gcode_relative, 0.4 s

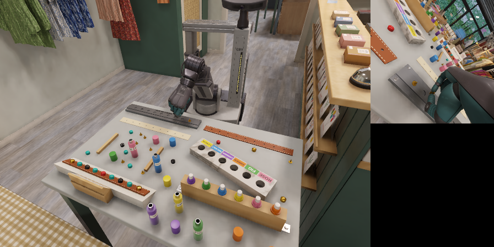R 528 2 29, -2 -23 -97, 100 -9 0, 0, tips 18 37 104, 19 57 103, 7 33 73, -8 28 67, -17 31 59. Base. Camera 1221 309 581, -73 -29 -62, -34 94 -5

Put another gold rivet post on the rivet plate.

G91 G1 X-0.2 Y-0.1 Z-1.7 A-0.1 B0.1 C-0.2 S0.0
